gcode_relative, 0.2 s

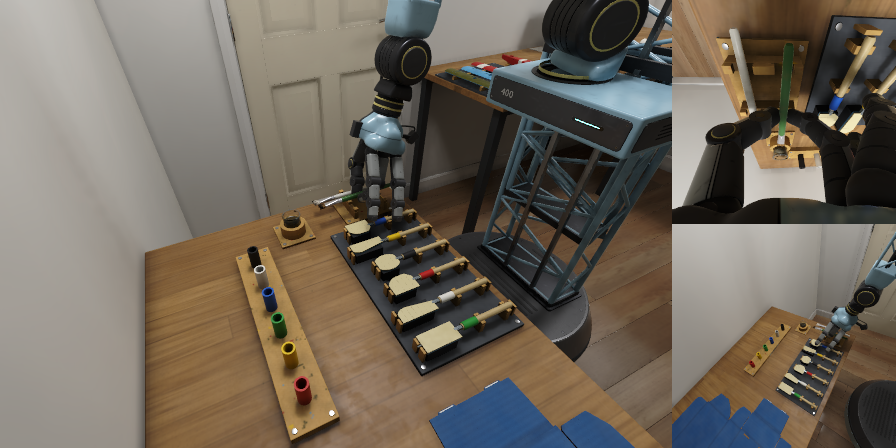R 574 -31 62, 34 7 -94, 0 100 7, 4, tips 0 -16 175, 30 107 170, 0 11 177, -30 107 170. Camera 861 539 495, -28 -72 -64, -92 40 -4

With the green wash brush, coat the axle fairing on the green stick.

G91 G1 X12.6 Y-0.7 Z20.7 A0.5 B6.8 C0.1 S0.0
M100 (index) 0.0 -5.2 3.2
M100 (ring) 0.0 -5.2 3.2
